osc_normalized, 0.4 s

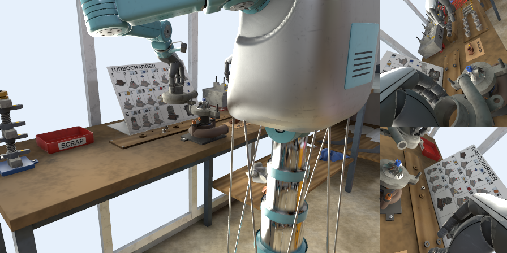R 404 -216 202, 0 0 -100, 72 70 0, 9, tips 15 29 125, 15 64 125, 6 43 74. L 396 117 211, 0 0 -100, -47 88 0, 42, tips 16 -18 124, 23 -76 126, 6 -75 125. Base. Camera -438 827 406, 70 -65 -30, -68 -73 0

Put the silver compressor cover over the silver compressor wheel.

[0.000, 0.000, 0.000, 0.000, 0.000, 0.000, 0.80, 0.000, 0.000, 0.000, 0.000, 0.000, 0.000, 0.000, 0.000, 0.000, -0.100, -0.564, 0.063, -0.004, -0.003, -0.449, 0.43, 0.000, 0.000, 0.000, 0.000, 0.000, 0.000, 0.000, 0.000, 0.000, 0.000, -0.002, 0.000]
